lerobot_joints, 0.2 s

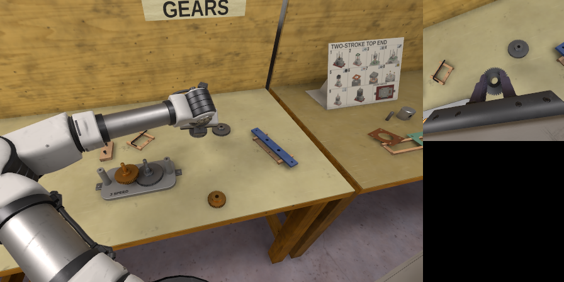R joints -40 104 87 122 115 71 -75, 752 -194 131, 61 -17 -77, -27 -96 0, 28. Torso joints 599. Base. Camera 247 -32 555, 67 -28 -68, -39 -92 0
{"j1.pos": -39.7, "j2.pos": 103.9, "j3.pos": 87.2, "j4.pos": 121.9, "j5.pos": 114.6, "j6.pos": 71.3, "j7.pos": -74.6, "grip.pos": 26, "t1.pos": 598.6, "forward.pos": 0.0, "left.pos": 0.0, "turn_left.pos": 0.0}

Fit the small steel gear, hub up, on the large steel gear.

{"j1.pos": -49.0, "j2.pos": 104.0, "j3.pos": 85.1, "j4.pos": 127.7, "j5.pos": 113.9, "j6.pos": 71.9, "j7.pos": -75.0, "grip.pos": 1, "t1.pos": 598.6, "forward.pos": -0.2, "left.pos": 0.2, "turn_left.pos": 0.0}
